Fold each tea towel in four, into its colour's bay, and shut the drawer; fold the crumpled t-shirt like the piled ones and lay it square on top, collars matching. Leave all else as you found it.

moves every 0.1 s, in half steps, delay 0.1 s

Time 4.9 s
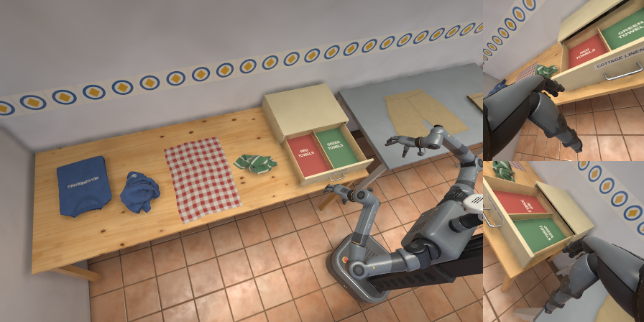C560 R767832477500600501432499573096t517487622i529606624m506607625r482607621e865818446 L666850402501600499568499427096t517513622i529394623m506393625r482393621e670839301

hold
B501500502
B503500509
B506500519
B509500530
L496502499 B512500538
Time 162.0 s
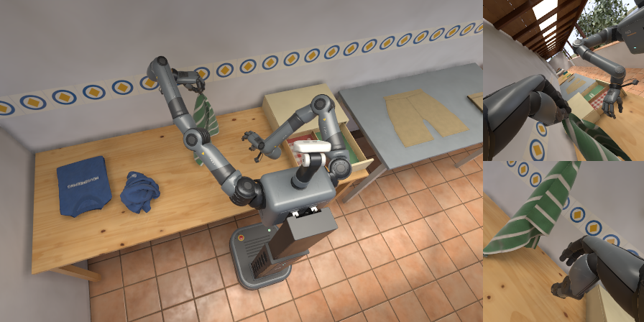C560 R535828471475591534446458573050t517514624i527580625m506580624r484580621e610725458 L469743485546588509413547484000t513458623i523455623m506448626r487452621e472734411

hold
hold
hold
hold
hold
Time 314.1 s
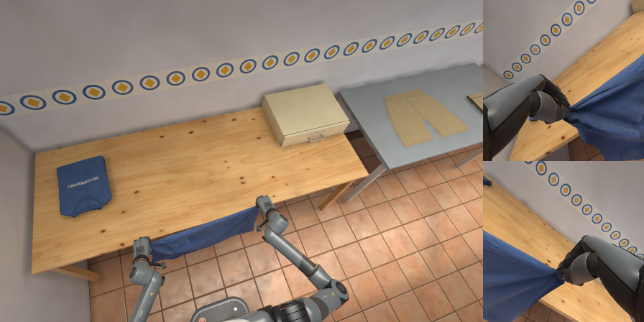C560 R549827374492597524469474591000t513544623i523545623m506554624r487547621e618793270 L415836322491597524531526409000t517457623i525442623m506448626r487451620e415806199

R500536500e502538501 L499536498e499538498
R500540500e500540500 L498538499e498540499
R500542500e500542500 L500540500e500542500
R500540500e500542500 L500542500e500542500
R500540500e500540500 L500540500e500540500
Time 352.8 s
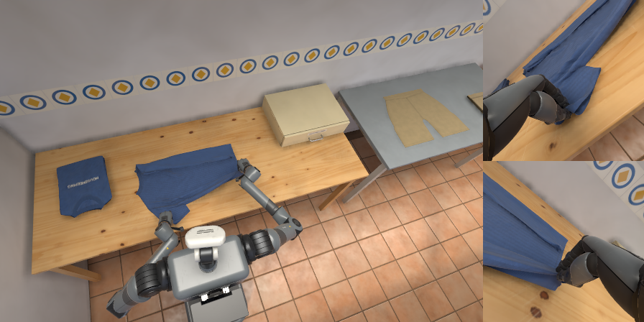C560 R528871449496599513468487594000t515539624i524549625m506551625r487547621e589828345 L428889367500600501524501403000t516460624i524446625m506446625r487450621e396839261

hold
Lt506463480m500513494
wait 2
L501500498
L499490502
L497476505500498500500
L495464509
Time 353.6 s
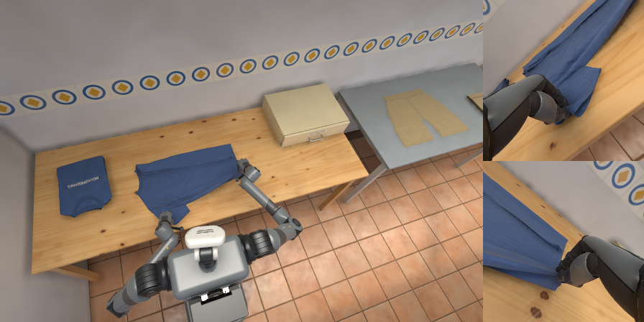C560 R528871449496599513468487594000t515539624i524549625m506551625r487547621e589828345 L428889367500600501524501403000t515458624i524447625m506445626r487452621e396839261

L497462512502498501500
L496462514
L495462517504500501500
L493464517
L494472515504500501500
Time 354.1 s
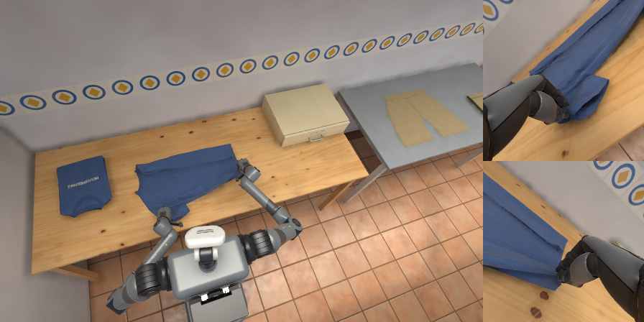C560 R528871449496599513468487594000t515539624i524549625m506551625r487547621e589828346 L427879371499600503526503403000t515458624i524447625m506445626r487452621e395839264

L497480512
L498490506
L499496502
hold
hold
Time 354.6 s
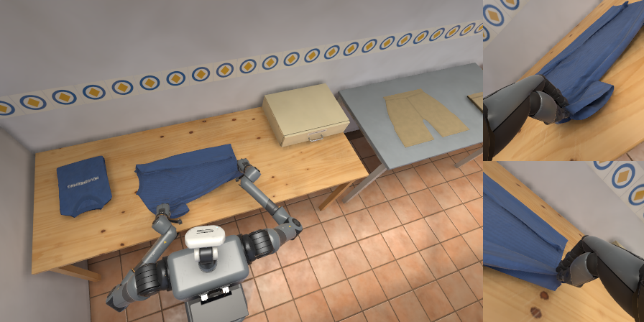C560 R528871449496599513468487594000t515539624i524549625m506551625r487547621e589828345 L426874373499600504525504403000t515458624i524447625m506445626r487452621e394839266

hold
L500498500
L498490508502500501500
L496480515504498501500
L491470525504498501500
L489462532506498502500
L489458534506498502500
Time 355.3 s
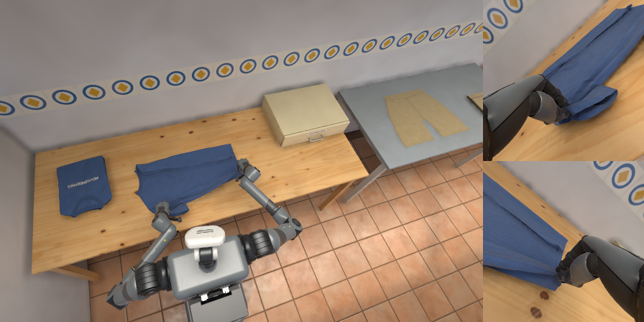C560 R528871449496599513468487594000t515539624i524549625m506551625r487547621e589828345 L425870377498600506526507404000t515458624i524447625m506445626r487452621e394839269

L488460536506498502500e490498537
L488460536506498502500e490496539
L488460538505500503500
R500500500 L490460539506500502500
R500502500 L490462539506500502500
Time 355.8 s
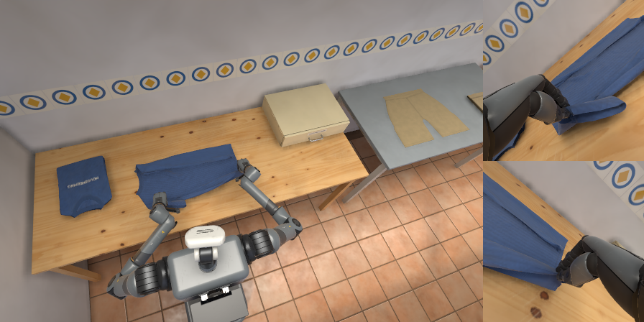C560 R528871449496599513468487594000t515539624i524549625m506551625r487547621e589828345 L422860387496599511527512405000t515458624i524447625m506445626r487452621e392839279

L487466540506500502500
R500502500 L487468542
R499502502 L486470544504500501500
R499504502 L486472546504500501500
L485474548504500501500
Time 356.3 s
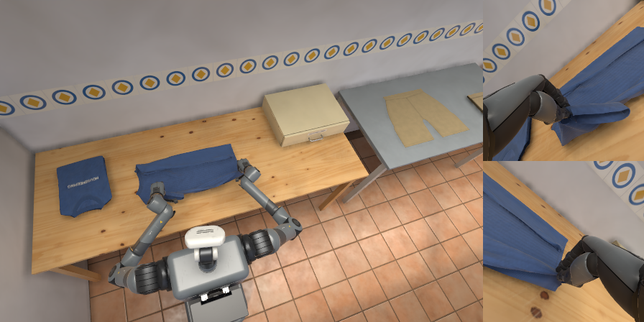C560 R528871449496599513468487594000t515539624i524549625m506551625r487547621e589828346 L418851398495599515527516405000t515458624i524447625m506445626r487452621e391838290

R499502502 L485476550504500501500
R499504502 L485482550504500501500
R497504503 L485490550
R496504507 L483500549504500501500
R497504510 L483510547e500488531
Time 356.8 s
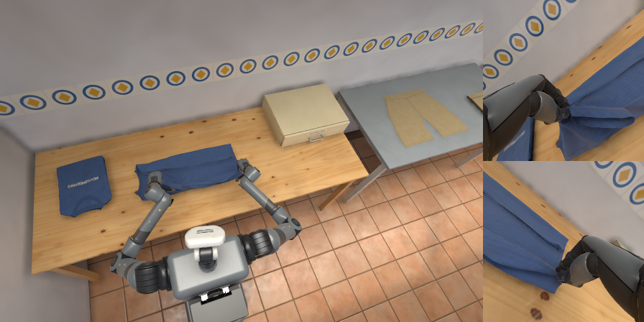C560 R528872450496599513468487594000t515539624i524549625m506551625r487547621e588828346 L414845412495598518527519406000t515458624i524447625m506445626r487452621e392835302

R496506514 L485518548
R493506517 L485522550502500501500
R493508517 L485526548
R495510517 L486528546502500501500
R496508515 L486530544
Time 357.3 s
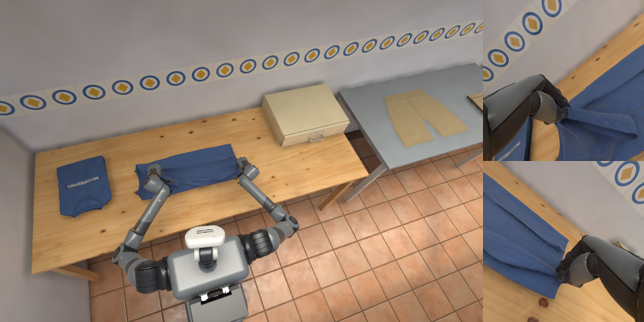C560 R527874454496599512468487594000t515539624i524549625m506551625r487547621e585829349 L410850425494598519527520406000t515458624i524447625m506445626r487452621e393833310

R494510513 L487530542
R496512514 L487532540
R496512514 L488534538502500501500
R497512512 L489530532
R495508509 L492524523
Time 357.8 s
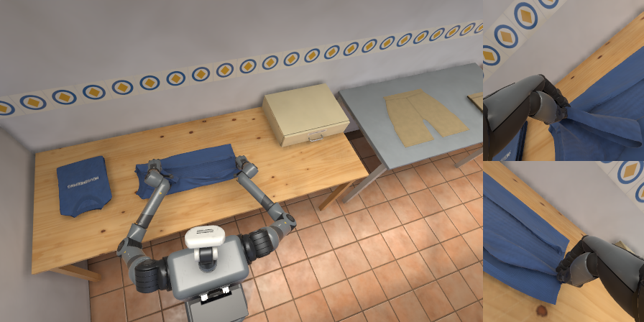C560 R526877458496599512468487594000t515539624i524549625m506551625r487547621e582830352 L406859437494598520527520406000t515458624i524447625m506445626r487452621e397831317

R499504504 L495512511
L499504502
R501500498
hold
hold
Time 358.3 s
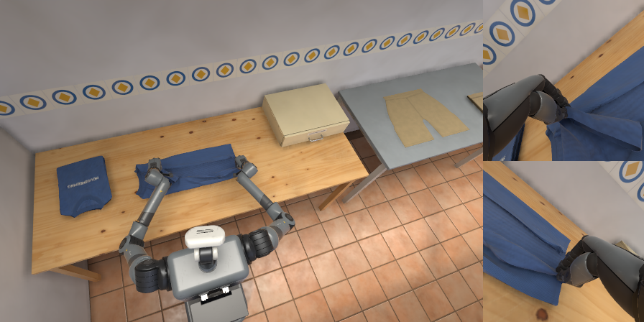C560 R525878459496599513468487594000t515539624i524549625m506551625r487547621e581830353 L406863440494598520527521406000t515458624i524447625m506445626r487452621e398831319

hold
hold
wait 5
R502502501 L499504504
R501504502 L497512510
R499506504 L496518515502500501500
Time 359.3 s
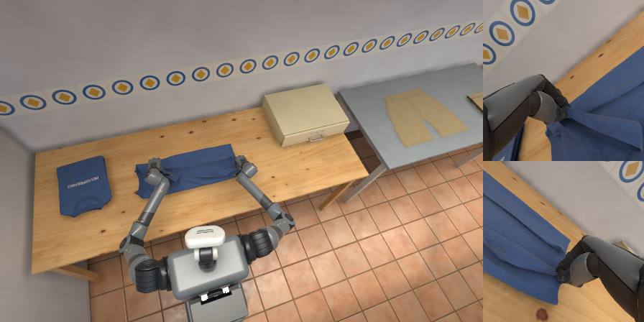C560 R525878459496599513468487594000t515539624i524549625m506551625r487547621e581830353 L405863440494598520527521406000t515458624i524447625m506445626r487452621e398831319

R497506503 L495524519504500501500
R499506504 L493526519
R499508502 L494526515504500501500
R499508502 L496526514
R499508502 L496528514
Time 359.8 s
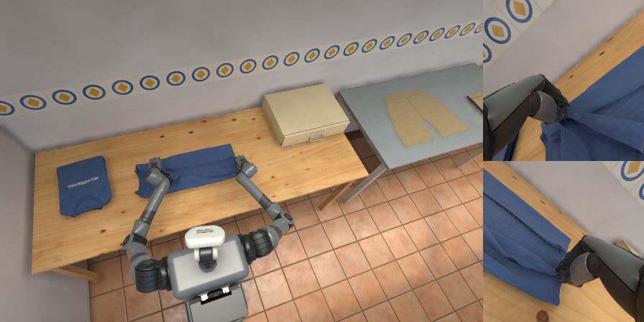C560 R525880460496599512468487594000t515539624i524549625m506551625r487547621e580831353 L404870445494597523527523406000t515458624i524447625m506445626r487452621e401831322

R497508503 L496528515
R497508503 L496530514
R499508504 L497528512
R501508502 L497528510
R499506502 L498524508
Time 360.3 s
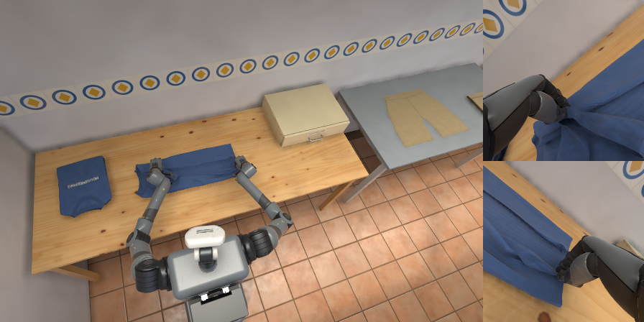C560 R525883461496599512468487594000t515539624i524549625m506551625r487547621e579831354 L403878449494597523527524407000t515458624i524447625m506445626r487452621e405831325

R499504502 L498518506
L501508502502500501500
L500504500
hold
hold
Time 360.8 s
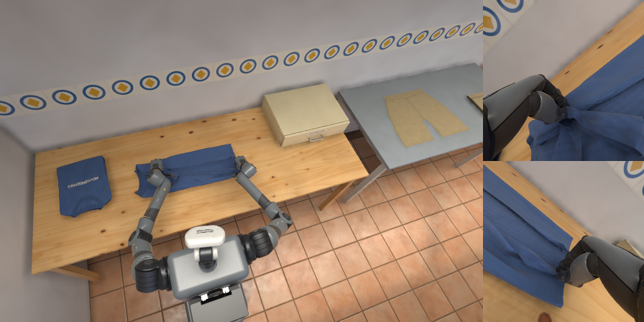C560 R525884461496599513468487594000t515539624i524549625m506551625r487547621e578832354 L403881450493597523527524407000t515458624i524447625m506445626r487452621e407831327

L500498500t507465481
Rt505528487i499487494m500494496r500505500 Lt505475487i499514493m500508495r500495501
Rt503505496i500504499m500508499r499510500 Lt503498497i500497498m500494498r499486501
Rt502487500i502517501m500518501r498518500 Lt502517500i501484501m500486499r498483501
Rt502483500i502519501m500515500 Lt502521501i502483500m500484499r498481501
Rt501481501i502519499m500514500r499508499 Lt501522501i502483500r499489499
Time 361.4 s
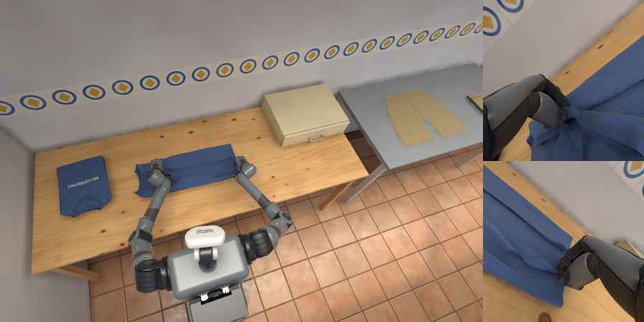C560 R525884461496599513468487594008t517535623i525559625m506562625r486560621e578832354 L403881450493597523527524407010t517464623i525438625m506437625r486438622e407831327

Rt500491500i501508499m500506499r499508500 Lt500510500i501493499m500495500r499493499
Rt500498500m500503500 Lt500502500i500498500r500498499
Ri500499500
Li500501500
Li500501500
hold
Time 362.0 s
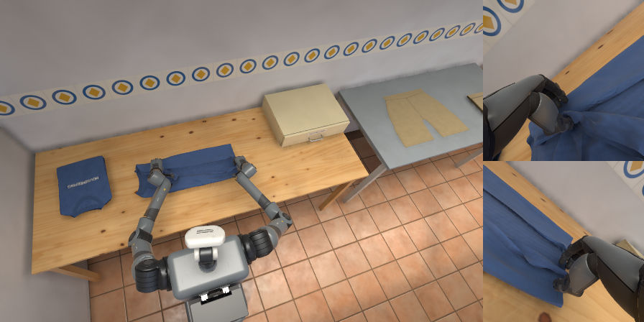C560 R525884461496599513468487594031t517523624i526570624m506571625r485571621e578832354 L403881450493597523527524407032t517478624i526429625m506429625r485429621e407831327

hold
R500482500 L500482500
R499460502 L499462502e483488502
R499440502 L499442502
R498430499498500499500 L501432498498500499500
R497428495496500499500 L499428489494498498500
R498428493496500499500 L494428482490498497500
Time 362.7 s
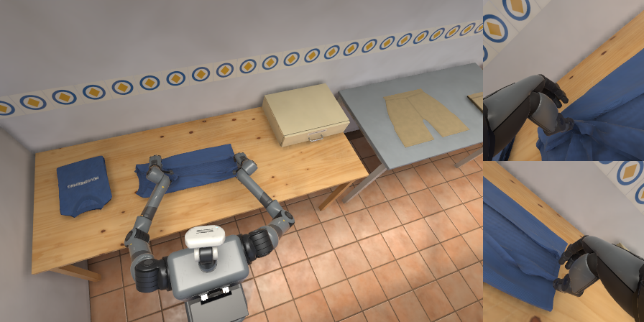C560 R525872462496599512468487594031t517523624i526570624m506571625r485571621e581828355 L403870450494597523527524407032t517478624i526429625m506429625r485429621e403828327

R499430489497498497500 L494428469490500497500
R498434485497498497500e519470513 L492430459490500497500
R496434482494500498500 L488432451490498497500
R497436481494500498500 L489436449488498497500
R497438481496500499500 L489440449488498497500
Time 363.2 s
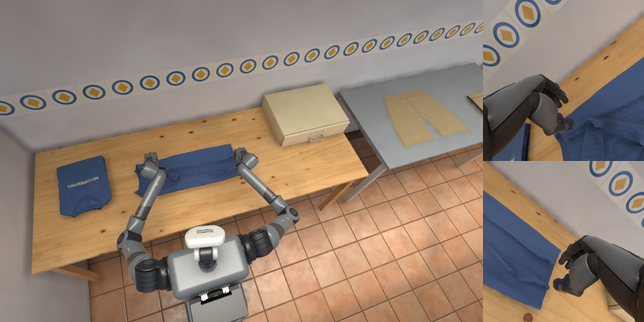C560 R524854458497600509468491594031t517523624i526570624m506571625r485571621e585821358 L401851441495599515528516405032t517478624i526429625m506429625r485429621e395826323

R495440480496500499500 L489440449490500497500e468484481
R494440478494500498500 L489444447492500498500
R494440476494500498500 L487446447493500496500
R493442471495500497500 L486448444491500495500
R492444467 L486450443490500497500
